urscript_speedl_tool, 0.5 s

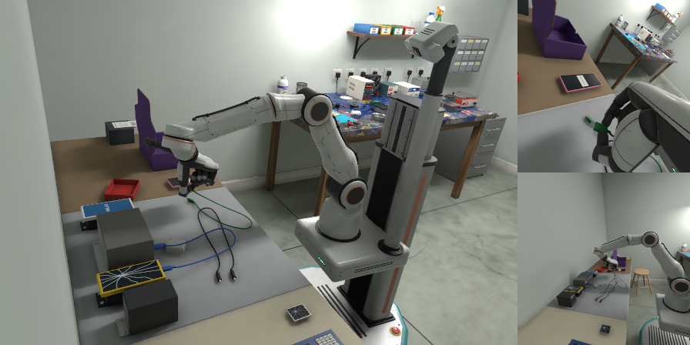R -177 660 1163, -9 100 4, 39 0 92, 1, tips 25 51 154, 26 83 155, 9 64 89, -14 61 79, -31 60 72. Base. Camera 727, 4 44 90, 100 -8 0

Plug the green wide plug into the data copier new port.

speedl(in_tool([-0.001, -0.129, 0.001, 0.06, 0.04, -0.71]), a=5)
rq_move(255)
set_thumb([0.000, 0.000, 0.000])
set_index([0.000, 0.000, 0.000])
set_middle([0.000, 0.000, 0.000])
set_ring([0.000, 0.000, 0.000])
set_little([0.000, 0.000, 0.000])
set_base([0.000, 0.000, 0.000])
